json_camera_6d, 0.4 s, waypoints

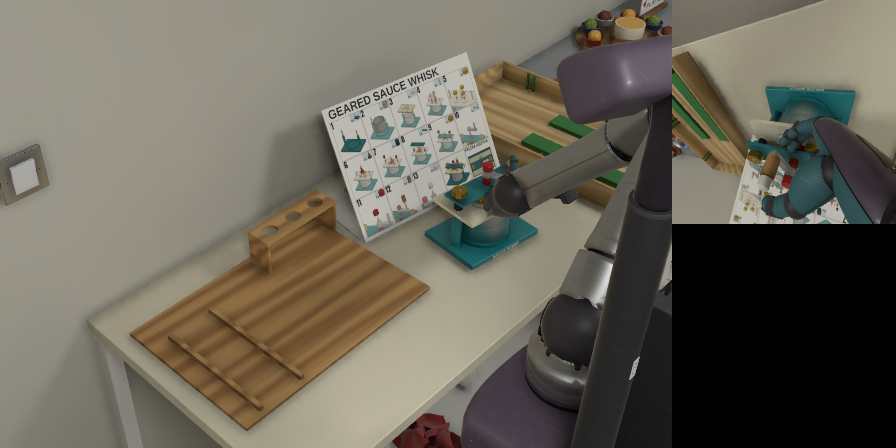R 353 -92 1824, 10 -62 78, 1 78 62, 67, tips 15 6 125, 24 88 126, 7 87 126, -10 40 66, -22 40 59. Base. Camera 1248, -1 -79 -62
{"arm": {"position": [0.353, -0.092, 1.824], "rotation": [0.995, 0.053, -0.084, 0.011, 0.784, 0.621], "gripper": 0.067, "thumb": [0.015, 0.006, 0.125], "index": [0.024, 0.088, 0.126], "middle": [0.007, 0.087, 0.126], "ring": [-0.010, 0.040, 0.066], "little": [-0.022, 0.040, 0.059]}, "base": [0.000, 0.000, 0.000]}

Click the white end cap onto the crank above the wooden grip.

{"arm": {"position": [0.355, -0.107, 1.843], "rotation": [0.995, 0.056, -0.082, 0.006, 0.791, 0.612], "gripper": 0.067, "thumb": [0.015, 0.006, 0.125], "index": [0.024, 0.088, 0.126], "middle": [0.007, 0.088, 0.126], "ring": [-0.010, 0.040, 0.066], "little": [-0.021, 0.040, 0.059]}, "base": [0.000, 0.000, 0.000]}
